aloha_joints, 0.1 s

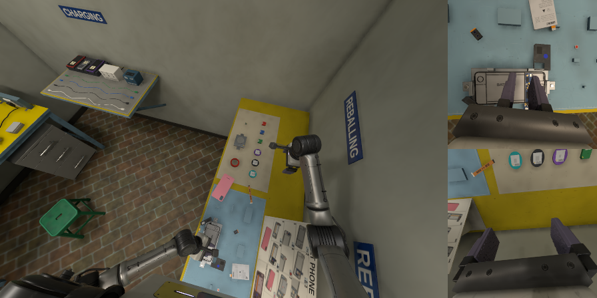R joints 28 16 -20 90 25 -110 109, 537 -223 1140, 1 1 -100, 100 3 1, 94. L joints -23 28 -47 110 31 -55 117, 93 58 943, -12 -53 -84, -98 22 0, 25. Torso joints 671. Base. Camera 221 14 1799, 43 10 -90, 22 -98 0
[-0.394, 0.494, -0.820, 1.915, 0.549, -0.968, 2.036, 0.26, 0.491, 0.272, -0.351, 1.569, 0.432, -1.925, 1.906, 1.00, 0.671, 0.000, 0.000, 0.000]

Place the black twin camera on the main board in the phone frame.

[-0.208, 0.442, -0.891, 1.875, 0.662, -1.145, 1.928, 0.36, 0.491, 0.272, -0.351, 1.569, 0.433, -1.925, 1.906, 1.00, 0.671, 0.000, 0.000, 0.000]
